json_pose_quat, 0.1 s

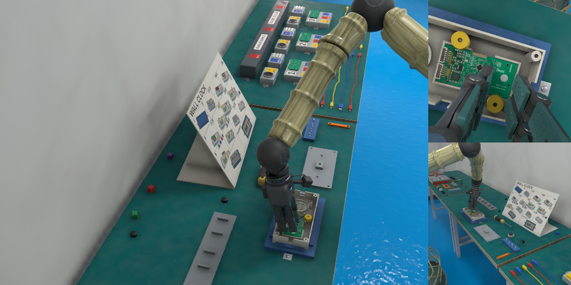R 573 -3 62, -25 -5 -97, -21 98 1, 26. Base. Camera 227 1042 1105, 40 -71 -58, -87 -49 0
{"arm": {"position": [0.573, -0.003, 0.062], "rotation": [0.130, 0.105, -0.986, 0.011], "gripper": 0.026}, "base": [0.000, 0.000, 0.000]}

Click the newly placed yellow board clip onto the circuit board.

{"arm": {"position": [0.571, -0.003, 0.066]}}
